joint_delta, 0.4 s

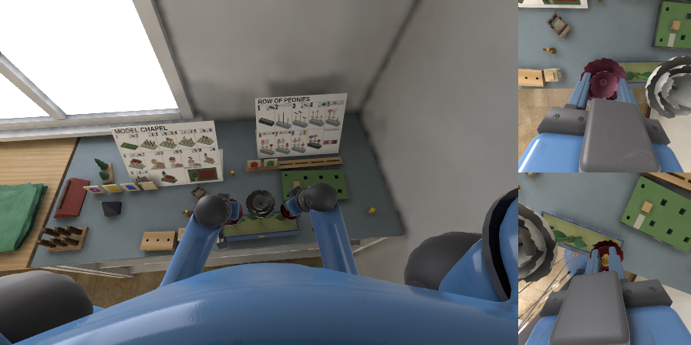R joints -10 -20 133 7 -94 -18, 362 -138 244, 30 18 -94, 50 -87 -1, 18. L joints -33 -16 134 -8 -99 20, 354 75 266, 35 -6 -93, -18 -98 0, 50. Torso joints 831. Base. Camera 96 -6 959, 49 -4 -87, -9 -100 0

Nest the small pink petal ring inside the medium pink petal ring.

R501492476500532495483 L501500500500500500515 B500500500
